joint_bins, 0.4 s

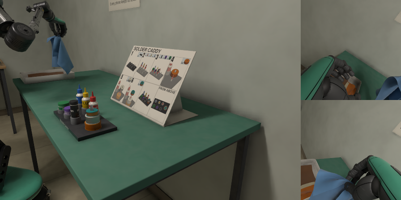R joints -10 40 12 135 34 -66 25, 441 -280 309, 31 13 -94, 95 -2 31, 0, tips 18 43 122, 21 58 125, 4 58 125, -13 53 122, -27 55 109. L joints 22 41 -47 118 33 -32 85, 441 -31 276, 3 -89 -46, -100 -4 0, 40, tips 15 -19 124, 21 -74 125, 4 -74 125, -13 -74 122, -27 -76 109. Torso joints 425. Base. Camera -794 -1180 334, 93 22 -30, 24 -97 0

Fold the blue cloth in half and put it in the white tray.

130 124 128 127 127 126 125 0 128 128 128 128 128 128 128 128 128 128 128 128 128 128 128 102 104 160 127 144 111 85 106 128 128 128 128 128 128 128 128 128 128 128 128 128 128 128 150 128 128 128
